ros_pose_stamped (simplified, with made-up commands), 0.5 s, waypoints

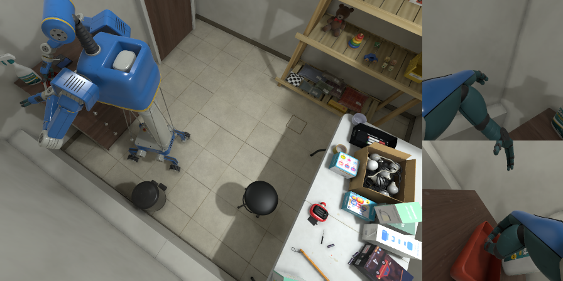R 669 -46 260, 19 13 -97, 15 98 16, 0, tips 16 38 123, 17 61 125, 6 45 63. L 566 189 380, 76 -32 -57, -47 -87 -14, 96, tips 16 31 112, 21 -124 112, 4 -124 114. Base. Camera -724 689 1531, 7 -38 -92, -97 -23 2
right_pose: {position: {x: 0.6685, y: -0.0462, z: 0.2601}, orientation: {x: 0.084, y: 0.990, z: 0.072, w: 0.092}}
right_gripper: {position: 0.0002}
right_thumb: {thumb_x: 0.0160, thumb_y: 0.0376, thumb_z: 0.1229}
right_index: {index_x: 0.0169, index_y: 0.0606, index_z: 0.1250}
right_middle: {middle_x: 0.0064, middle_y: 0.0451, middle_z: 0.0630}
left_pose: {position: {x: 0.5656, y: 0.1893, z: 0.3797}, orientation: {x: 0.850, y: -0.247, z: 0.462, w: 0.054}}
left_gripper: {position: 0.0960}
left_thumb: {thumb_x: 0.0156, thumb_y: 0.0309, thumb_z: 0.1124}
left_index: {index_x: 0.0211, index_y: -0.1235, index_z: 0.1122}
left_middle: {middle_x: 0.0040, middle_y: -0.1241, middle_z: 0.1136}
base: {forward: 0.0000, left: 0.0000, turn_left: 0.000}

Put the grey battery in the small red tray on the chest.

right_pose: {position: {x: 0.6689, y: -0.0466, z: 0.2321}, orientation: {x: 0.084, y: 0.990, z: 0.072, w: 0.093}}
right_gripper: {position: 0.0000}
right_thumb: {thumb_x: 0.0190, thumb_y: 0.0516, thumb_z: 0.1179}
right_index: {index_x: 0.0187, index_y: 0.0450, index_z: 0.1193}
right_middle: {middle_x: 0.0063, middle_y: 0.0446, middle_z: 0.0639}
left_pose: {position: {x: 0.5659, y: 0.1894, z: 0.3797}, orientation: {x: 0.850, y: -0.247, z: 0.462, w: 0.054}}
left_gripper: {position: 0.0956}
left_index: {index_x: 0.0210, index_y: -0.1236, index_z: 0.1121}
left_middle: {middle_x: 0.0039, middle_y: -0.1242, middle_z: 0.1135}
base: {forward: -0.0001, left: 0.0001, turn_left: 0.000}
